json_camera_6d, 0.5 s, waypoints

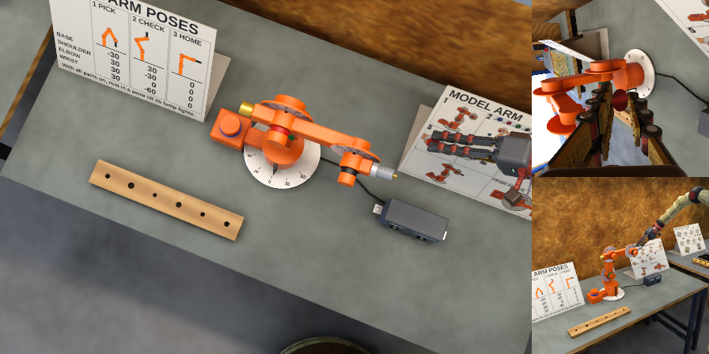R 364 -66 1149, -78 -20 60, 52 35 78, 18. Base. Camera 1417, 0 -17 -99
{"arm": {"position": [0.364, -0.066, 1.149], "rotation": [0.362, -0.917, 0.168, 0.517, 0.347, 0.783], "gripper": 0.018}, "base": [0.000, 0.000, 0.000]}

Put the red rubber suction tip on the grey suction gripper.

{"arm": {"position": [0.333, 0.013, 1.095], "rotation": [0.348, -0.921, 0.174, 0.221, 0.261, 0.940], "gripper": 0.013}, "base": [0.000, 0.000, 0.000]}
